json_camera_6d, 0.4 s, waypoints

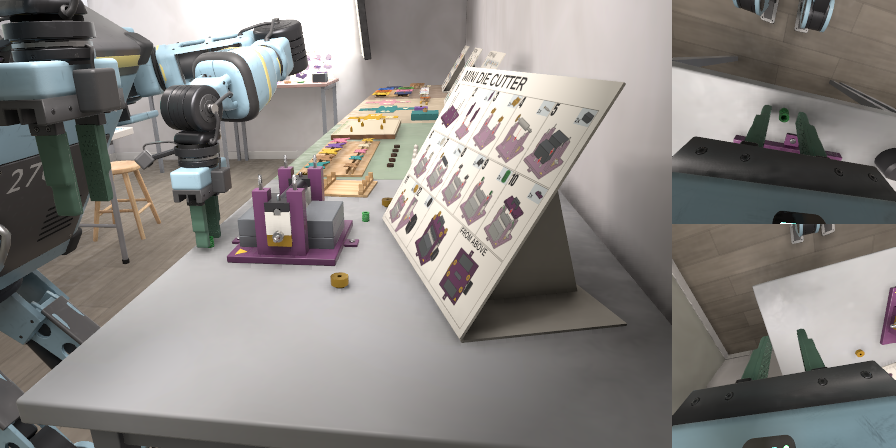R -237 -27 487, 5 95 32, 18 -33 93, 37. L -212 19 860, 4 94 33, 17 -33 93, 36. Base. Camera 311, -4 -94 -33
{"right": {"position": [-0.237, -0.027, 0.487], "rotation": [-0.982, -0.017, 0.189, 0.185, -0.325, 0.927], "gripper": 0.037}, "left": {"position": [-0.212, 0.019, 0.860], "rotation": [-0.984, -0.019, 0.178, 0.174, -0.331, 0.927], "gripper": 0.036}, "base": [0.000, 0.000, 0.000]}

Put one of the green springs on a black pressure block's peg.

{"right": {"position": [-0.236, -0.027, 0.487], "rotation": [-0.982, -0.019, 0.189, 0.184, -0.333, 0.925], "gripper": 0.037}, "left": {"position": [-0.212, 0.022, 0.861], "rotation": [-0.984, -0.022, 0.177, 0.175, -0.328, 0.928], "gripper": 0.000}, "base": [0.000, 0.000, 0.000]}
